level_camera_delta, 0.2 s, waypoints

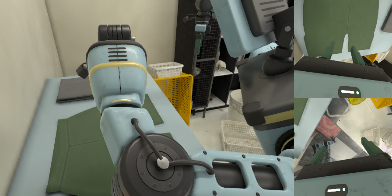R 267 298 999, 0 100 0, 33 0 95, 110. L -91 314 509, -8 95 30, -10 -31 95, 52. Base. Camera 573, 0 52 86, 100 0 0

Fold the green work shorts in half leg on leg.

R500500500 L491508495501492497500 B500500500
